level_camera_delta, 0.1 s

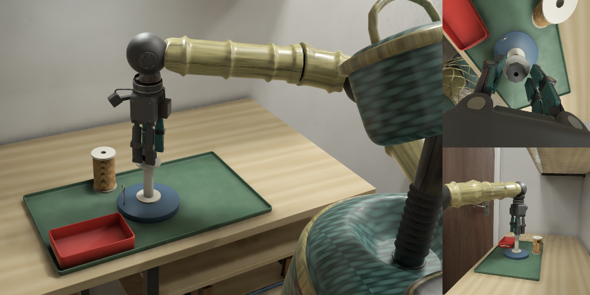R -127 650 1123, 0 100 0, 22 -1 97, 50. Camera 805, 3 49 87, 100 -6 0

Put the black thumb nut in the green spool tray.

R499501500500547500500
